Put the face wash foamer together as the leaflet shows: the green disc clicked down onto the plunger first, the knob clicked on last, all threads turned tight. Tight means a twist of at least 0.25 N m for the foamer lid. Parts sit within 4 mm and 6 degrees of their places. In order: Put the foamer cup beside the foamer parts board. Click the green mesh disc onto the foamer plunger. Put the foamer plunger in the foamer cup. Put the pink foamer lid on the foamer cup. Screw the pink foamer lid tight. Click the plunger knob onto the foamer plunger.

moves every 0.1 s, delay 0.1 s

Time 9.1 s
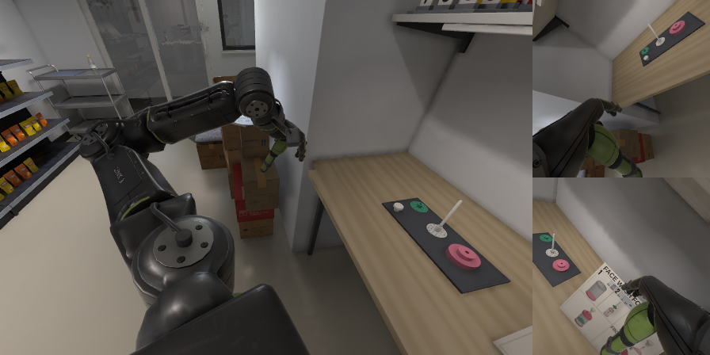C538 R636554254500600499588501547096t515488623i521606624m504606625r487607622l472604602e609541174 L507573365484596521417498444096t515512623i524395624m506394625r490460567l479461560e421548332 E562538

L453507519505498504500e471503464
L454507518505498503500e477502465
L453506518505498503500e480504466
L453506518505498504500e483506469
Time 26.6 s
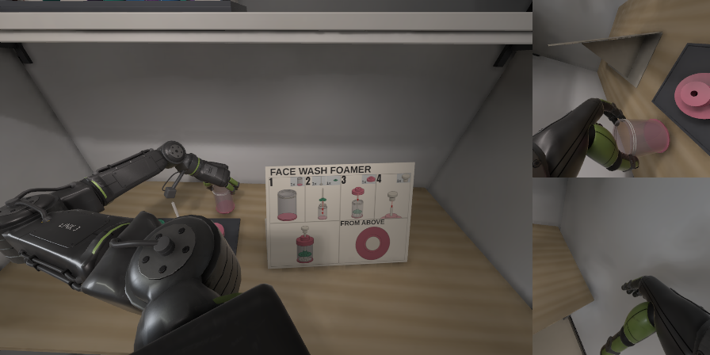C538 R636555254500600499588501547096t515488623i521606624m504606625r487607622l472604602e609541174 L464617386506589546401500514061t516497625i524421625m506421625r490457556l478458551e406566304 E562538

hold
L500501499
L500504499
L500505499501500500500
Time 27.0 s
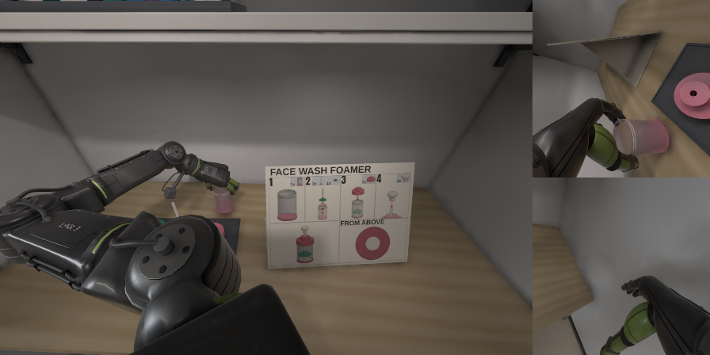C538 R636555254500600499588501547096t515488623i521606624m504606625r487607622l472604602e609541174 L464618386506589546401500514061t516497625i524421625m506421625r490457556l478458551e406566304 E562538

L500504499
hold
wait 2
L500500499t500490500i499507499m500503499
L500501499t499500500i500501500m500501500
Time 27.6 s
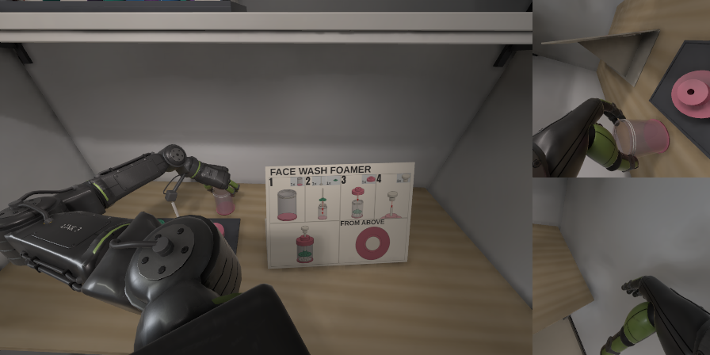C538 R636555254500600499588501547096t515488623i521606624m504606625r487607622l472604602e609541174 L464620386506588547401500514061t515497625i524421625m506421625r490457556l478458551e406567303 E562538

Lt500502500i500498500m500498500
Lt501504500i500496500m500496500
Lt501510499i500483500m500483500r500501502l500501501
L500497499t500510498i500481499m500481500r500500504l501503503
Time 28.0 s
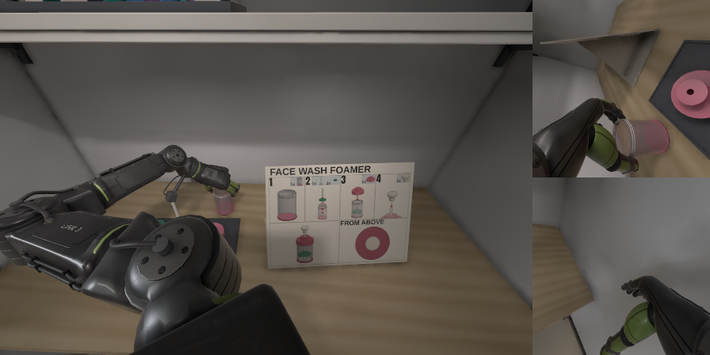C538 R636555254500600499588501547096t515488623i521606624m504606625r487607622l472604602e609541174 L464620387506588546401500514069t515501625i524418626m506418625r490457556l478458551e406567304 E562538

L500488499t500505499i500486499m500487500r500501505l501502505
L500477498499499500500t500498500i500496499r500501503
L500468499496496500500t500496501r500503504l500500502
L500465500492492499500i500500501r500502503l500500502
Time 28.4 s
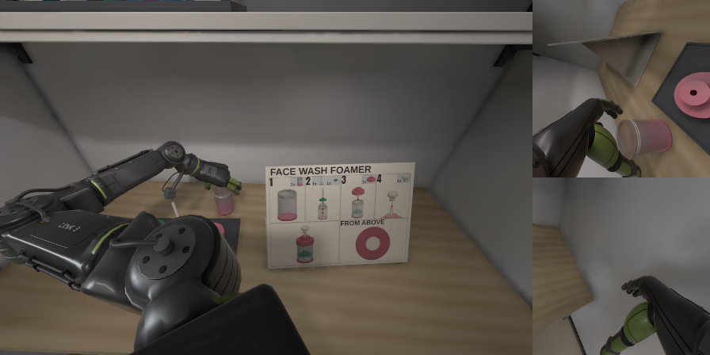C538 R636555254500600499588501547096t515488623i521606624m504606625r487607622l472604602e609541174 L463614386506589545401500513091t515508624i524401625m506402625r490458561l479461556e405563304 E562538

L500471501489489499500r500502503
L500478502488488499500r500500502l500500502
L499481502487488498500i500501500r500500502
L499482502487487498500l500500502
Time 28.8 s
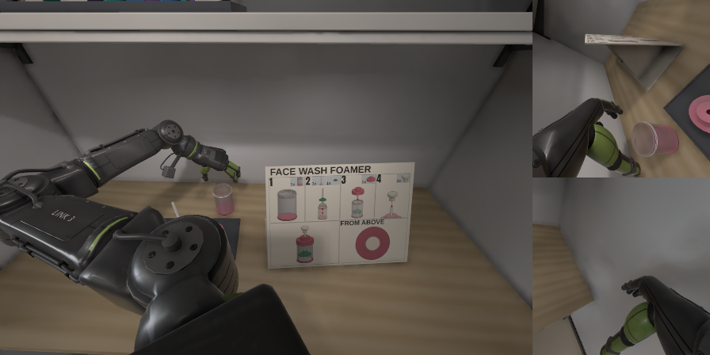C538 R636555254500600499588501547096t515488623i521606624m504606625r487607622l472604602e609541174 L463603387501595530400502496089t515505625i524401626m506402625r490460565l478461558e406555308 E562538

L499483501488487499500
L499483501488488499500l501500501
L499484501488489499500
L499486501489490499500
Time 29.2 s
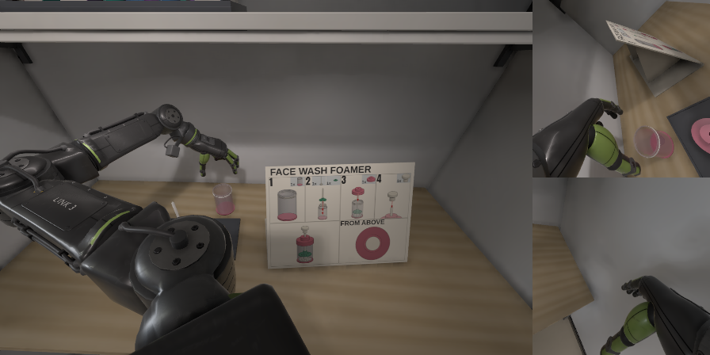C538 R636555254500600499588501547096t515488623i521606624m504606625r487607622l472604602e609541174 L463596387500599512403502477089t515505625i524402626m506402625r490460566l479461559e408549311 E562538

L500489501492492499500
L499492500495494499500
L499495499
hold
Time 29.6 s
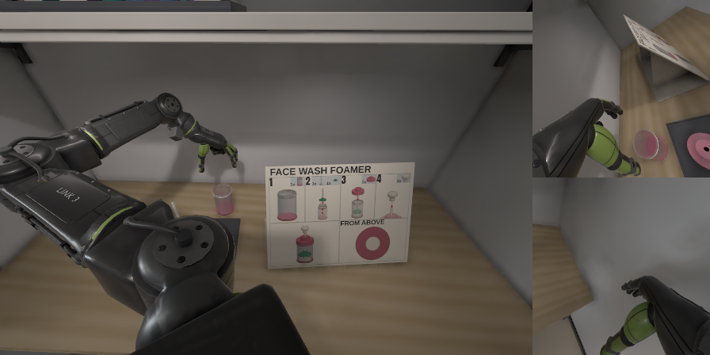C538 R636555254500600499588501547096t515488623i521606624m504606625r487607622l472604602e609541174 L462592387500600500406500466089t515505625i524402626m506402625r490460566l479461559e409547313 E562538

hold
hold
B497502504
B487506515
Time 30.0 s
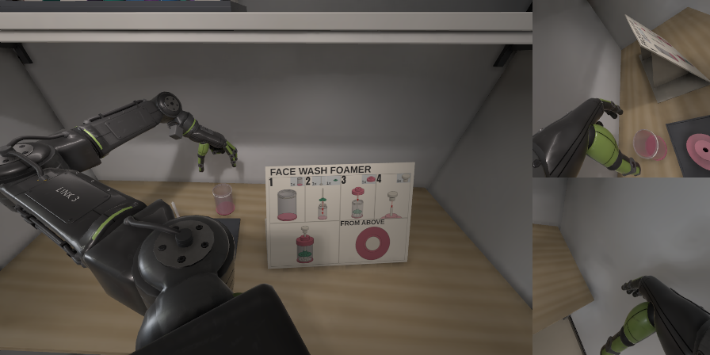C538 R636555254500600499588501547096t515488623i521606624m504606625r487607622l472604602e609541174 L462592387500600501406500467089t515505625i524402626m506402625r490460566l479461559e408547313 E562538

B473511530
B459516544
B451519554
B447520558
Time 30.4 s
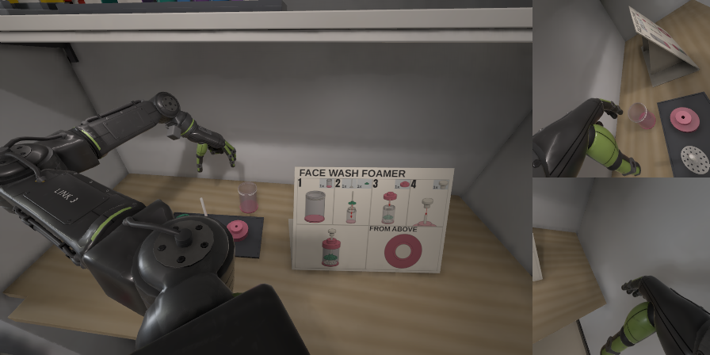C538 R634554253500600499588501547096t515488623i521606624m504606625r487607622l472604602e608541173 L461592387500600501406500467089t515505625i524402626m506402625r490460566l479461559e407547312 E562538

B449519557
B455517550
B465514539
B478509525
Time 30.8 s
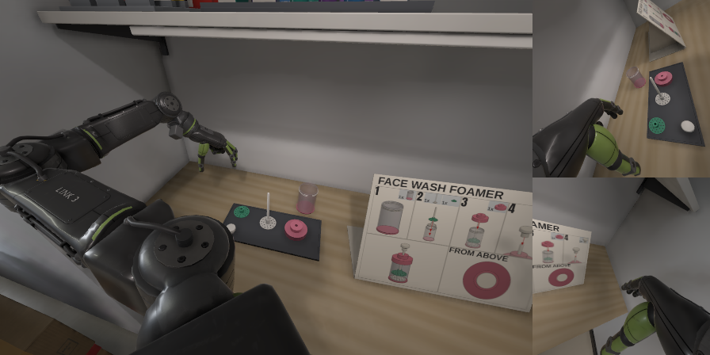C538 R637554253500600499588500547096t515488623i521606624m504606625r487607622l472604602e612541173 L463592387501600501406501467089t515505625i524402626m506402625r490460566l479461559e411547313 E562538

B491503511
hold
hold
hold
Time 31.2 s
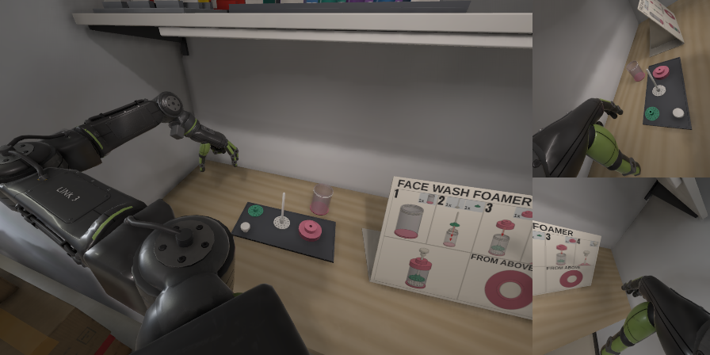C538 R637555253499600499588501547096t515488623i521606624m504606625r487607622l472604602e609542174 L463592387500600501406500467089t515505625i524402626m506402625r490460566l479461559e408547313 E562538

hold
hold
hold
hold
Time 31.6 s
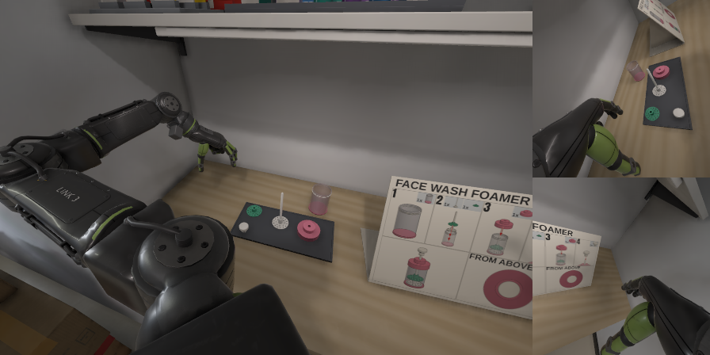C538 R636554254500600499588501547096t515488623i521606624m504606625r487607622l472604602e610541174 L462592387500600501406501467089t515505625i524402626m506402625r490460566l479461559e409547313 E562538

hold
hold
L508507498498498499500t500493500i500507500m500508500
L516517498495496497500t500489500i500511500m500513500
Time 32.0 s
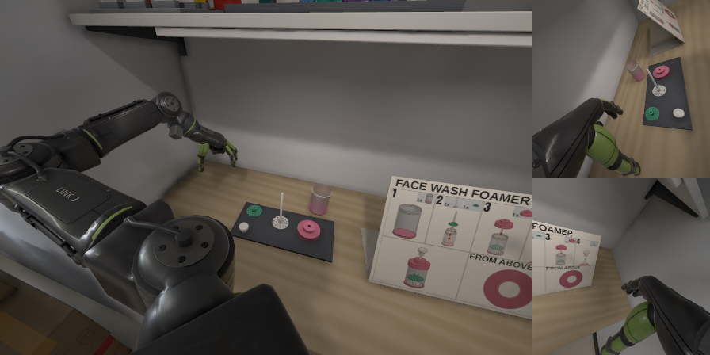C538 R636555254500600499588501547096t515488623i521606624m504606625r487607622l472604602e609541174 L463593387501600500406501465085t515504625i524404626m506403625r490460566l479461559e409547314 E562538

L525528497491494496500t500489500i500511500m500512501
L531535496489492495500t500490500i500511500m500512501
L535537495489492494500t500490500i500511500m500512500
L535537495489492494500t500490500i500511500m500512500
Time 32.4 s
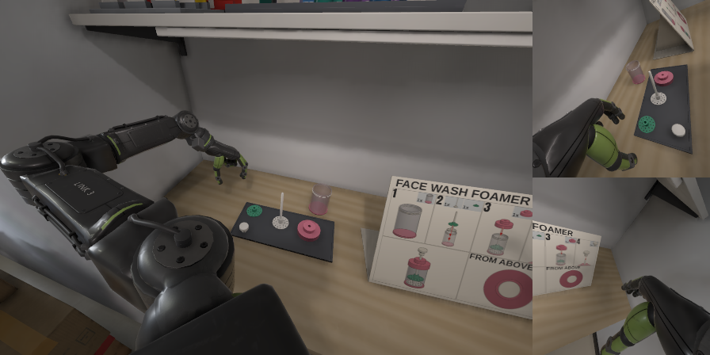C538 R636555254500600499588501547096t515488623i521606624m504606625r487607622l472604602e609541174 L477608385509598485410501456056t515490625i524419626m506420626r490460566l479461559e412550320 E562538

L531533496490492495500t500491500i500510500m500506500
L524528497492493496500t500491500i500506500m500505500
L518519497494495497500t500499499i500502499m500503499
L511512497497497498500t500492498i500506499m500507498r500499498l500500499
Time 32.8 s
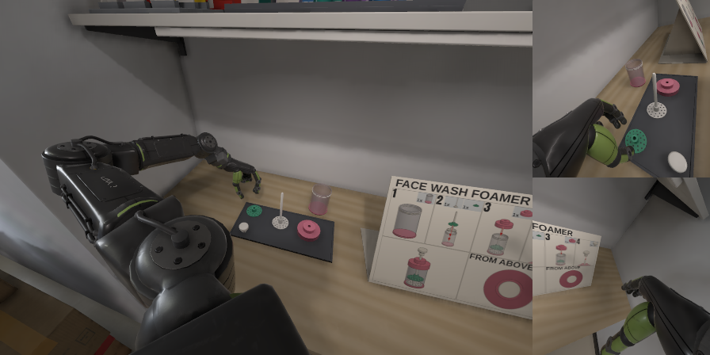C538 R636555254500600499588501547096t515488623i521606624m504606625r487607622l472604602e609541174 L488621384517595473415500447037t515480625i524428625m506428625r490460566l479461559e417553327 E562538

L506506498499498499500t500497500i500502500m500502500r500499500l500500501
L503503498499499499500t500490498i500505499m500504499r500499499l500500499
Lt500501501i500498501m500497501r500500501l500500501
L500499499i500498500
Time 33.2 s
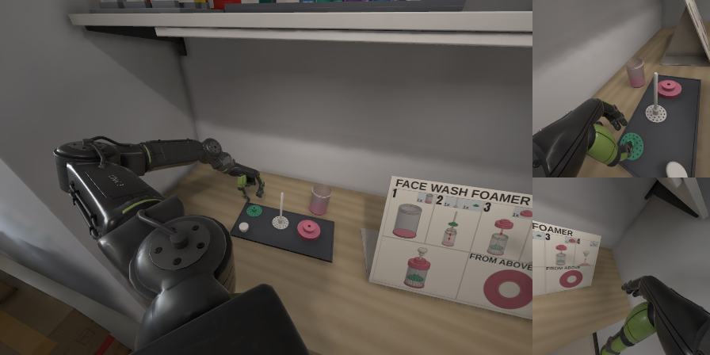C538 R636555254500600499588501547096t515488623i521606624m504606625r487607622l472604602e609541174 L490623383519594471416500445026t515473623i524432625m506432624r490459565l479461559e418553328 E562538

hold
Li500499500
hold
hold
L499498498
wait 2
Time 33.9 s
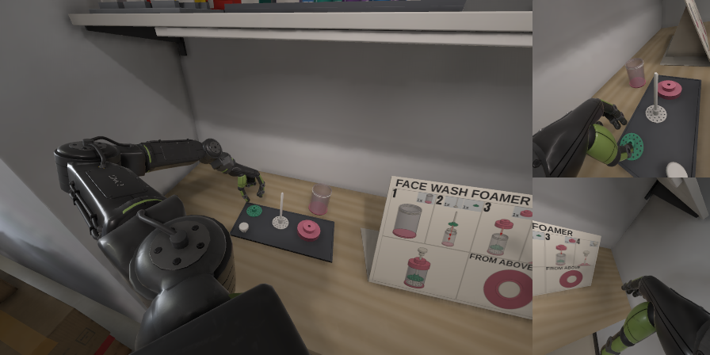C538 R636555254500600499588501547096t515488623i521606624m504606625r487607622l472604602e609541174 L490623383519594471416500445033t515477625i524429625m506429625r490460566l479461560e418553328 E562538

L499499499
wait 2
L500508498
L499517498
L499522498
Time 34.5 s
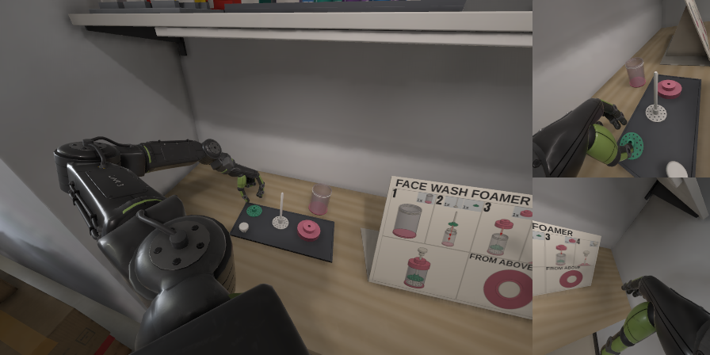C538 R636555254500600499588501547096t515488623i521606624m504606625r487607622l472604602e609541174 L490626383519594471416500445033t515477625i524429625m506429625r490460566l479461560e419555329 E562538

L499523499
L500518499
L500511499
L499506499
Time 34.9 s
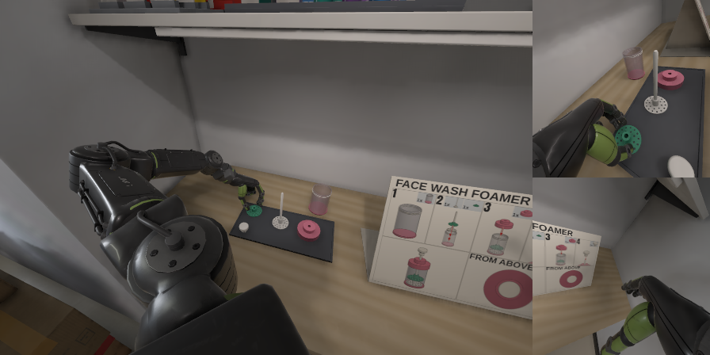C538 R636555254500600499588501547096t515488623i521606624m504606625r487607622l472604602e609541174 L490635383519594471416500446033t515477625i524429625m506429625r490460566l479461560e420557331 E562538

L499503498
hold
hold
L500499499
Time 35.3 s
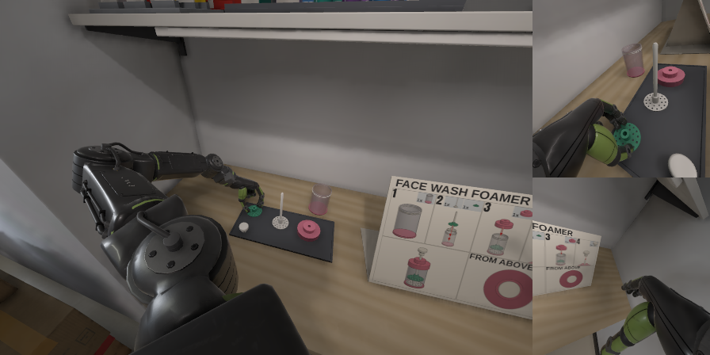C538 R636555254500600499588501547096t515488623i521606624m504606625r487607622l472604602e609541174 L490636383519594471416500445033t515477625i524429625m507429625r490460566l479461560e421557331 E562538

Lm501500500
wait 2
L501499498t500494500i500505500m500505500
hold
L501499498t500494500i500505500m500505500
L500499498t500495500i500505500m500505500
Lt500495500i500505500m500505500
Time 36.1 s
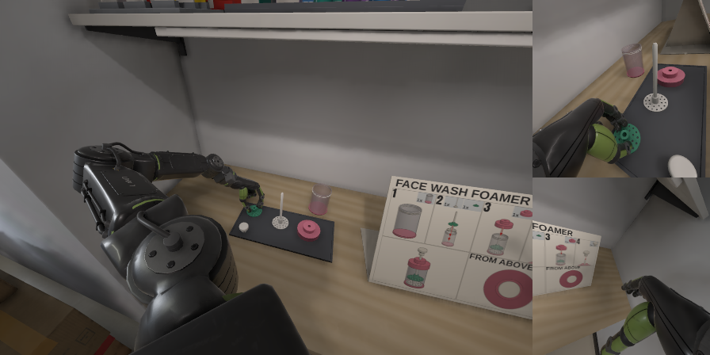C538 R636555254500600499588501547096t515488623i521606624m504606625r487607622l472604602e609541174 L490637383519594471416500445022t515471625i524434625m507434625r490460566l479461560e421557331 E562538

Lt500495500i500505500m500505500
Lt500500499i500505500m500505500
Li500505500m500505500
Li500506500m500505500
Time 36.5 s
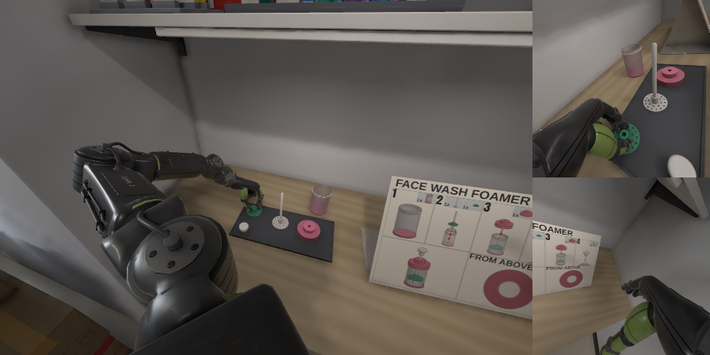C538 R636555254500600499588501547096t515488623i521606624m504606625r487607622l472604602e609541174 L490637383519594471416500446014t515469625i524441626m507440625r490460566l479461560e421557331 E562538

Li500506500m499500500
Li500506500
L499497498t500495499i499503499m499503499
L499489499t501487497i498506497m500507498r500500498l500500498
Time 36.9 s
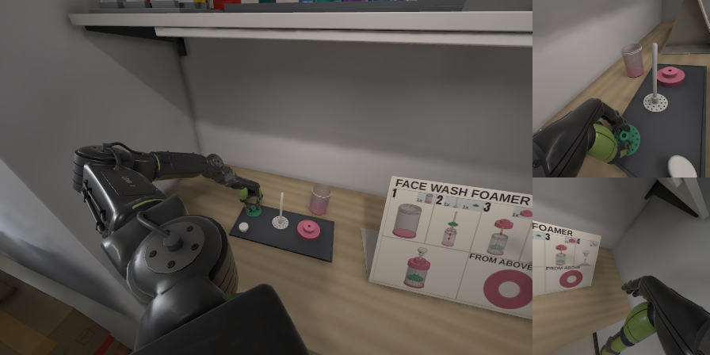C538 R636555254500600499588501547096t515488623i521606624m504606625r487607622l472604602e609541174 L490636383519594471416500446013t515471624i525445627m506441625r490460566l479461560e420557331 E562538

L501477499t502479494i498508496m500510496r500500497l501500497
L504465496t502478493i498509496m500510495
L508456493t502482495i498508497m499510496r500500497l501499497
L513452491t501485495i498507497m499509496r500500497
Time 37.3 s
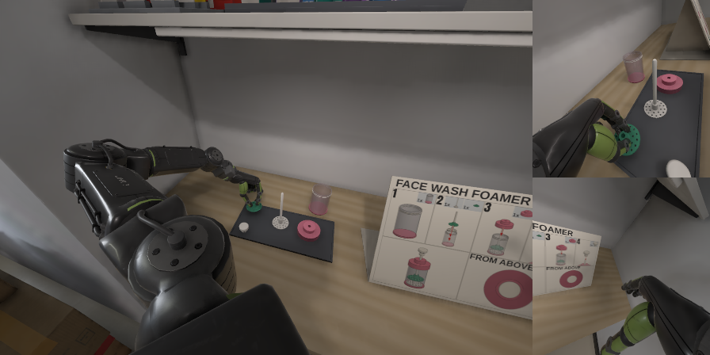C538 R636555253500600499588501547096t515488623i521606624m504606625r487607622l472604602e609541174 L492625382519594471416500445008t515468624i524447625m507443625r490460563l479461557e418553328 E562538

L517453489t502483494i498508496m499510495l500500498
L521457487t502480493i498509496m499511495r500500497l500500498
L520463487l500500498
L517470489t502480493r500499497l500499498
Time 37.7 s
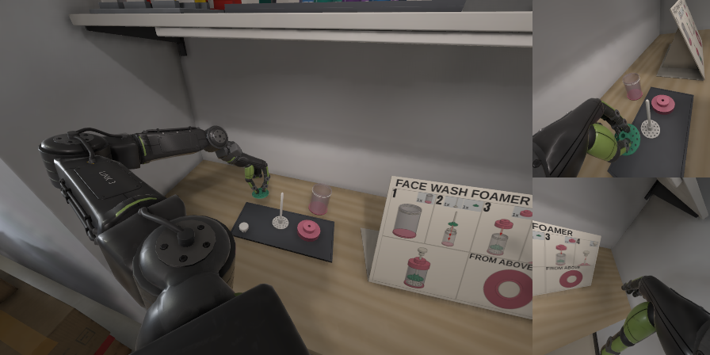C538 R636555254500600499588501547096t515488623i521606624m504606625r487607622l472604602e609541174 L499606378519594472416500445008t516468624i524447625m506443625r490460560l479460554e417547327 E562538

L513478491l500499498
L509486493
L506490495t500482494m500512494r499499499l500499499
L503494497
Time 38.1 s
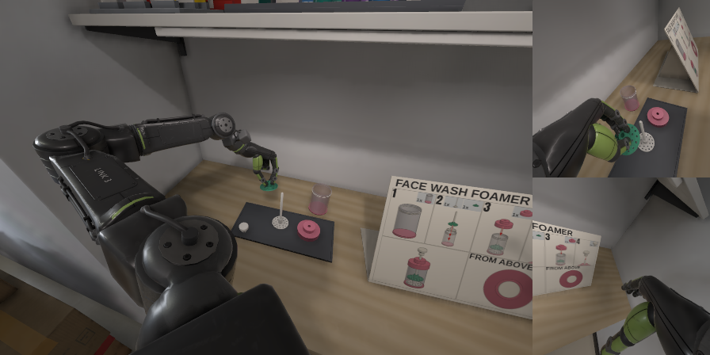C538 R636555254500600499588501547096t515488623i521606624m504606625r487607622l472604602e609541174 L505598375519594471416500445006t517466624i524447625m505443626r490459557l478459552e418546327 E562538

L502495498
L501497498r500499499l500500499
hold
hold
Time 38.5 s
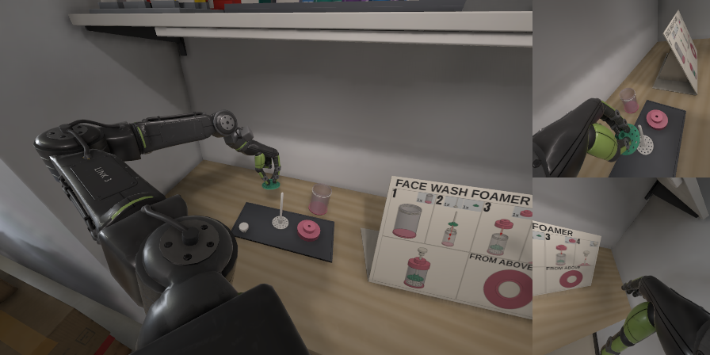C538 R636555254500600499588501547096t515488623i521606624m504606625r487607622l472604602e609541174 L506597374519594471416500445006t517466624i524447625m505443626r490458556l478458551e418545327 E562538

Lt499482493m501513493
L498499499
L491503503502500501500
L483509507504500501500
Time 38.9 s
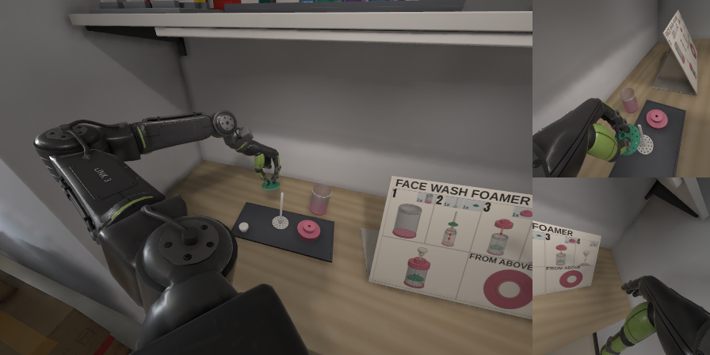C538 R636555254500600499588501547096t515488623i521606624m504606625r487607622l472604602e609541174 L504598375518594472416500445007t517467624i524447625m507443626r490458556l478458551e417545327 E562538

L479521509506500502500
L479533509507500502500
L484542505508500502500
L491546502508500502500
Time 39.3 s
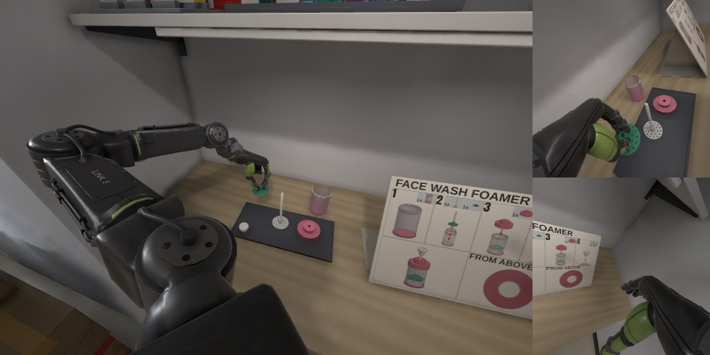C538 R636555254500600499588501547096t515488623i521606624m504606625r487607622l472604602e609541174 L496612379516597482416503446007t517467624i524448625m507443626r490458556l478458551e416547325 E562538

L495547500508500503500t498481493i498507497r500499500
L495544500508500503500
L496535499506500502500
L497525499504500501500
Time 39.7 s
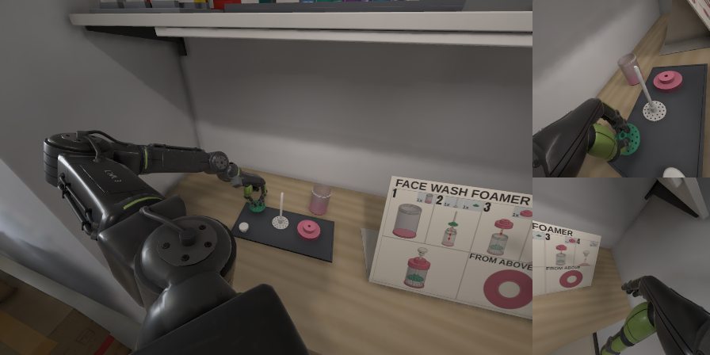C538 R636555254500600499588501547096t515488623i521606624m504606625r487607622l472604602e609541174 L494631380512599491416506446007t516467624i524448624m507443626r490457556l478458551e417549328 E562538

L499517499
L500511499i498506498
hold
L499500498
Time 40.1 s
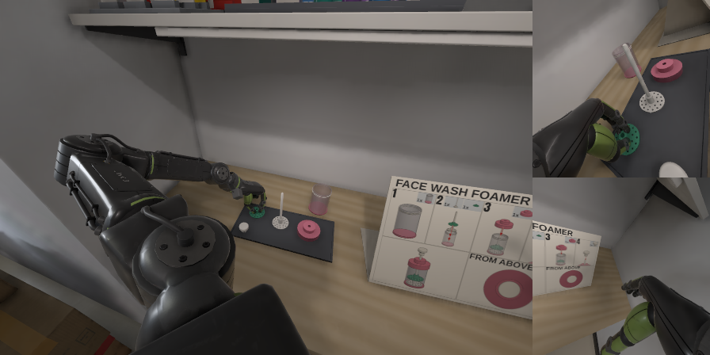C538 R636555254500600499588501547096t515488623i521606624m504606625r487607622l472604602e609541174 L494637380512599493416507447007t516467624i524448625m507443626r490457556l478458551e419551329 E562538

hold
Lm498515492
Lt499486495i498505498m499511494
L500499499t500495499i499501500m500504499
L500498499t500501500i500499500m501499500
Lt500503500i501497500m501497500
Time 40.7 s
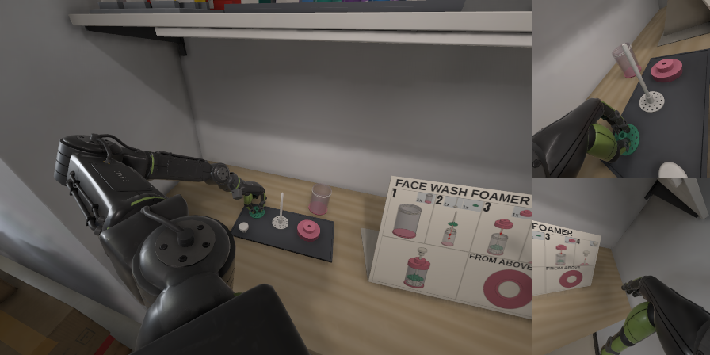C538 R636555254500600499588501547096t515488623i521606624m504606625r487607622l472604602e609541174 L494636380512599493416507447009t516468624i524446625m506441626r490457556l478458551e419551329 E562538

Lt500505500i501495500m501495500
Lt500513500i501483500m500486499r500502503l501501504
Lt500510500i500483500m499488499r500501503l500501503
L499498500496500499500t500504500i499489500m499493499r500502507l501502506
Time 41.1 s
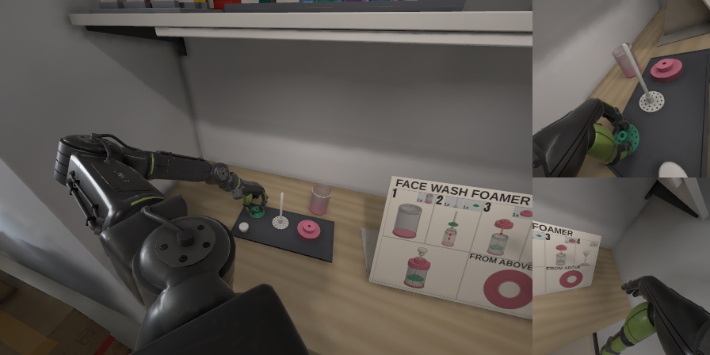C538 R636555254500600499588501547096t515488623i521606624m504606625r487607622l472604602e609541174 L494636380512599493416506447032t515478624i525432625m507429625r490458558l478459553e419551329 E562538

L498498501492500498500r500500504l500501503
L498499501489500496500m500501500r500500504
L498499502488500496500r500500502l500500502
L498499502489500497500r500500502
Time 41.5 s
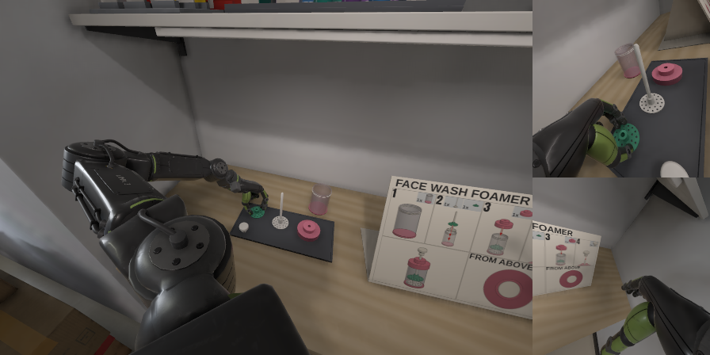C538 R636555254500600499588501547096t515488623i521606624m504606625r487607622l472604602e609541174 L493636381516596478416502446034t515478624i524429625m506429625r490459564l478461557e420556330 E562538

L498499500492500498500
L499498499r500501501l501500502
Lr500501501
hold
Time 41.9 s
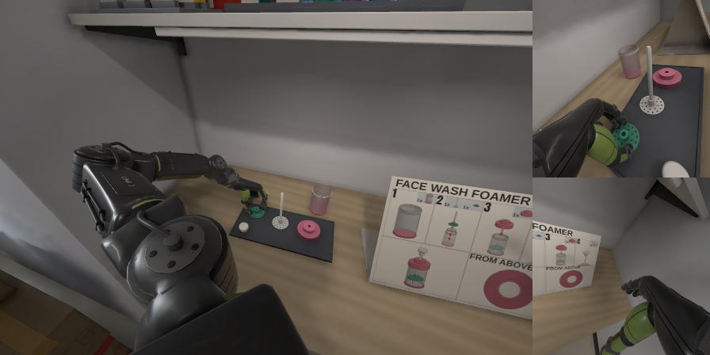C538 R636555253500600499588501547096t515488623i521606624m504606625r487607622l472604602e609541174 L493636381518594471416500446034t515478624i524429625m506429625r490459565l479461559e421557331 E562538

Lr500500501
Lt500496500i500505500m500504500
hold
L500498499i500505500m500504500
Lt499497500i500505500m500504500
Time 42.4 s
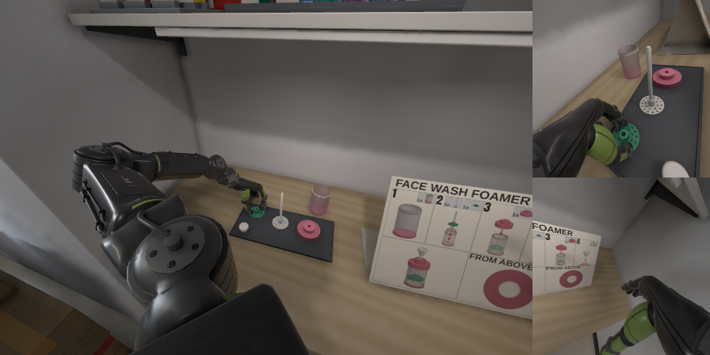C538 R636555254500600499588501547096t515488623i521606624m504606625r487607622l472604602e609541174 L493636381518594471416500446027t516474624i524433625m506432625r490459566l479461560e421557331 E562538

Li500505500m500504500
L500499499t500497500i500505500m500504500
Lt500497500i500505500m500504500
Lt500497500i500505500m500504500
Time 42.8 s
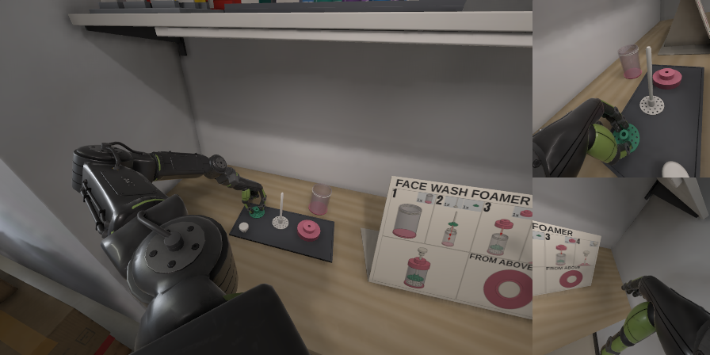C538 R636555254500600499588501547096t515488623i521606624m504606625r487607622l472604602e609541174 L493636381518594471416499446019t515471624i524439625m506437625r490459566l479461560e421557331 E562538

Lt500497500i500505500m500504500
Lt500497500i500506500m500504500
Lt500501500i499501499m500504500
Lt500499500i499502499m500501500
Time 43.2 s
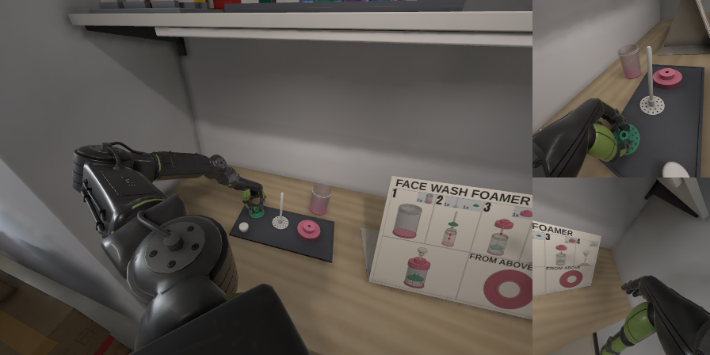C538 R636555254500600499588501547096t515488623i521606624m504606625r487607622l472604602e609541174 L493636381518594471416500446012t515470624i525444626m506441625r490459566l479461560e421557331 E562538

Lt501491497i499505498m500503498r500500499l500500499
Lt502482495i498508498m500505497r500500497l500500497
L500497499t502477492i498511496m499508495
L500488499t502479493m499509496r500500497l501500497
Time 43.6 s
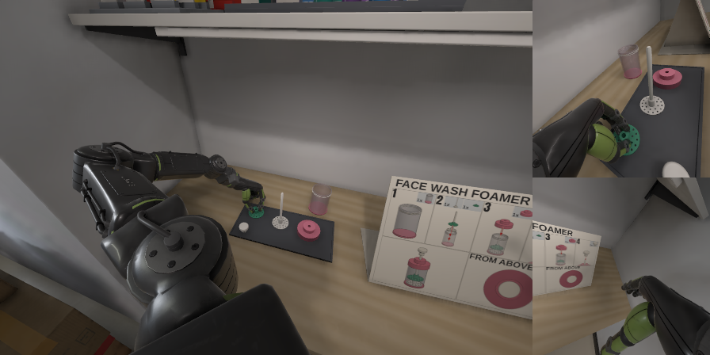C538 R636555254500600499588501547096t515488623i521606624m504606625r487607622l472604602e609541174 L493636381518594471416500446010t515468624i524445626m507442625r490459564l479461558e421557331 E562538

L500478498i498511496m499510496r500500497l501499498
L502466497l501499498
L506456495t503484495i497509497m500509496r500500497l500500498e492493491
Re500499501 L511453493t503486496i497508497m500508496l500500498e494492493
